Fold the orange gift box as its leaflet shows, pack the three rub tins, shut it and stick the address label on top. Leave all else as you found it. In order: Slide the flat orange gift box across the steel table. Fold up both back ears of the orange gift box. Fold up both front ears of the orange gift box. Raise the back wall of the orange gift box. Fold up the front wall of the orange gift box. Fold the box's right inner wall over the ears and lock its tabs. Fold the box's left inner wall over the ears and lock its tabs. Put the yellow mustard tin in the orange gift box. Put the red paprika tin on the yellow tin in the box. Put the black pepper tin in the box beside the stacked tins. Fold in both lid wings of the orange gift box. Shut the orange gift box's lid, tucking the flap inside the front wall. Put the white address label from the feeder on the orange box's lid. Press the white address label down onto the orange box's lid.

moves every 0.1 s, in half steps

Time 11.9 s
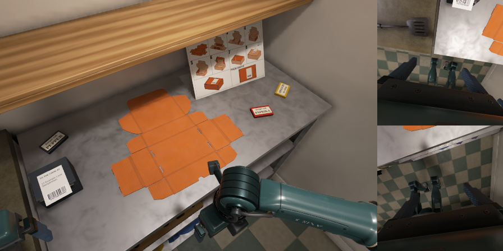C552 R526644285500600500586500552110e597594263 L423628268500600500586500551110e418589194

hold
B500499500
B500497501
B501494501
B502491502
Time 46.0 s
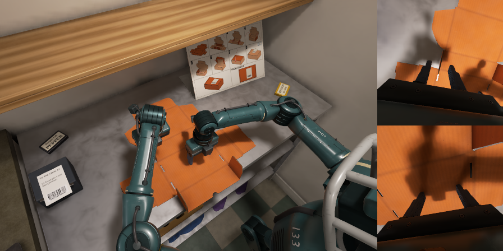C552 R519689357499600500585501553077e591642379 L473668358485596523584500554042e480635273

R513508482499500497500 L511502484
R509508487
hold
L500500500
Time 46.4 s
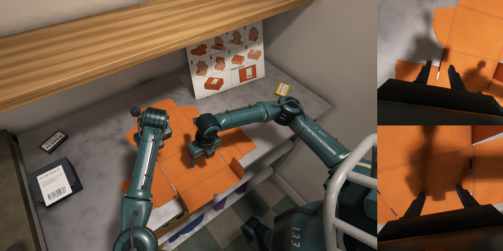C552 R521689355499600500585501553077e592642379 L475668356485596523584500554042e479635271

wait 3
L500500500
L503500499
hold
L500500500
hold
hold
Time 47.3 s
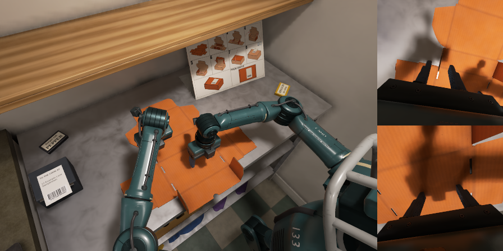C552 R521689355499600500585501553077e592642379 L475668356485596523584500554042e479635271

R504512498 L493504510
R504516498 L489510519500502500494
R504522498499500497500 L488528524
R504526498 L489542526
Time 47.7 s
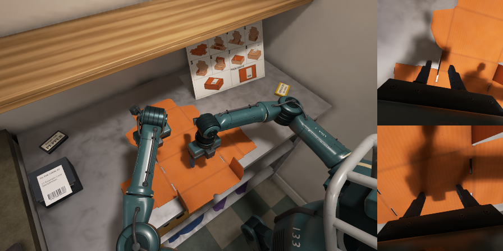C552 R521689355499600500585501553077e592642379 L474670359485596523585500553042e480636274

L490552525
L492556519
L494546513500500500494
L498532510500500500494
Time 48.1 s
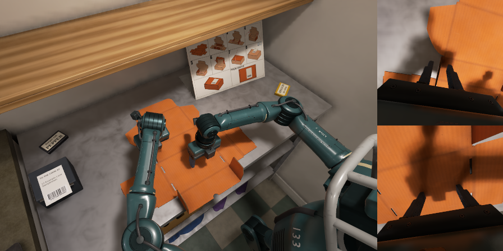C552 R521689355499600500585501553077e592643379 L472681363485596523585500553033e481641277

L498516506500500500494
hold
hold
L499500502500500500494
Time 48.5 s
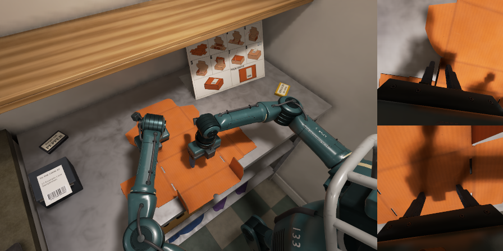C552 R521689355499600500585501553077e592643379 L472683364485596523585500553027e481642277

hold
L499500502500500500494
hold
L497502501500500500495
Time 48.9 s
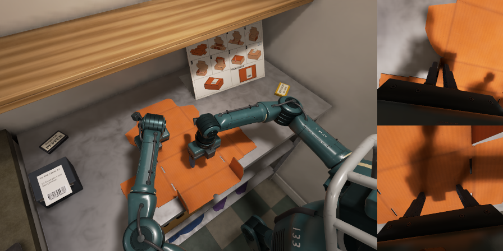C552 R521689355499600500585501553077e592643379 L472683364485596523585500553015e481642277

hold
L499502502500500500497
Le500494500
L499502502501500498497
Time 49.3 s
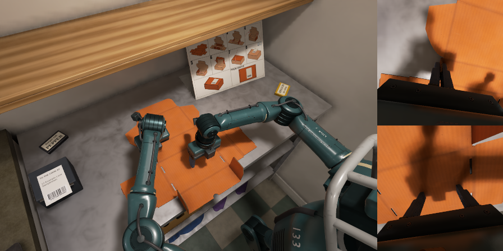C552 R521689355499600500585501553077e592643379 L472683364485596523585501553004e481642277

hold
L499502502500500500500
L501498498
L505494493
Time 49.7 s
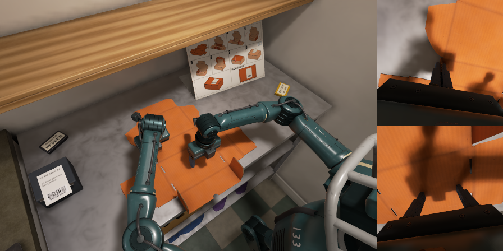C552 R521689355499600500585501553077e592642379 L472683364485596524585500553002e481642277

L510488485500500500504
L516480480
L523476474
L528476471
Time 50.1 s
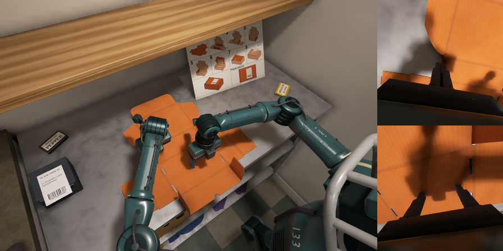C552 R521689354499600500584501554076e592642379 L473680360483595525584501554003e479641273

L531482466
L535486461496506495504
L537494460e487492469
L537504460496504495500
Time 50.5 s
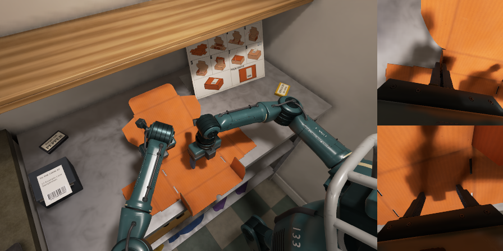C552 R521689353499600499584501554077e592643379 L478677353482595526584501554003e476640266

L536516462496500495500
L537528465496496495500
L536538469493488493500
L533548477493482493500
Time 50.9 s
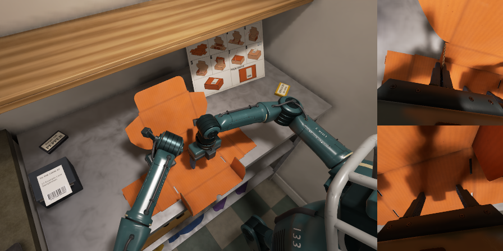C552 R521689353499600499584501554077e592643379 L482678347480594527581501558003e474640261

L527554489493482493500
L518558498496484492500
L512562504497490491500
L507564507
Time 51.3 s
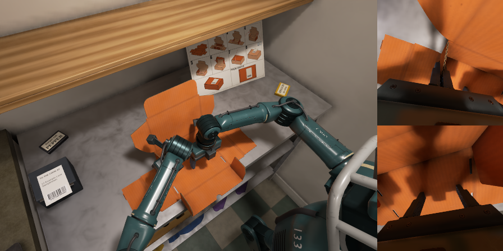C552 R521689353499600500584501554077e592643379 L486684343475595522572503569003e474642262

R498524506 L503560509
R498520506 L503554509
R499508504 L503540509500504490500
R501494503501502498496
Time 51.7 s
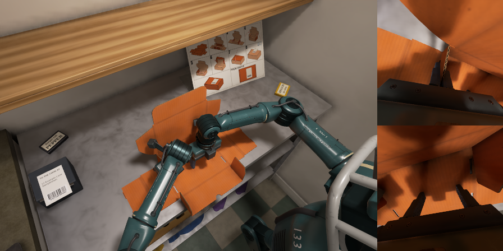C552 R521689354499600500585501553077e592643379 L487689344477595522572501570003e474645262

R503474495503502499500
R509456484508502503494e506464499
R518464466514500507494
R527480451519500511500
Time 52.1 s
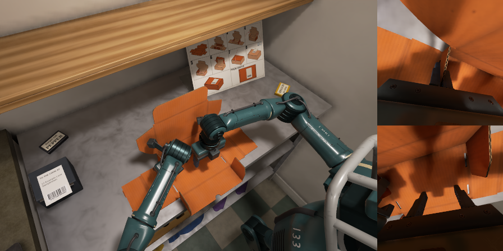C552 R524682350497600506585500552066e592637379 L487689344478595522572501569003e474645262

R532490440523500516494
R536496435525500517500
R538498431526500515494
R535500432526500515500
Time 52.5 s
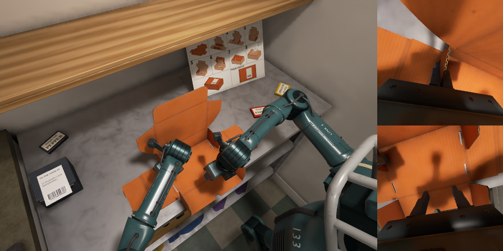C552 R531681338486597522585500552056e591632377 L487689344478595522572501569003e474645262

R536506435527500517494
R533514438526500515500e458458456
R528530446523500516494e454454444
R521544459520500514500e454460439
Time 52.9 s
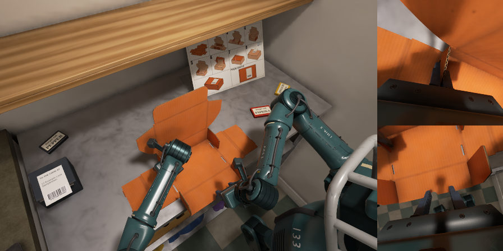C552 R539684322474587543585500552042e582624367 L487689344478595522572501569003e474645262

R511554481514500507494e461486454
R498558499508500503500e474510477
R493550510502500501494 Le500502500
R493534510
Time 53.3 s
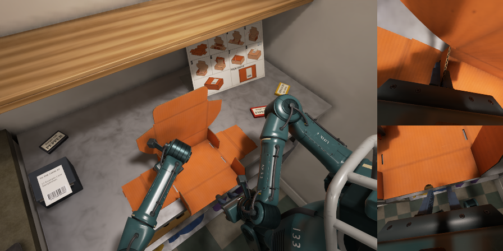C552 R540695320470582549585500552030e576624361 L487689344478595522572501569003e474644262

R495518507500498500494
hold
R498502503498500499494
hold
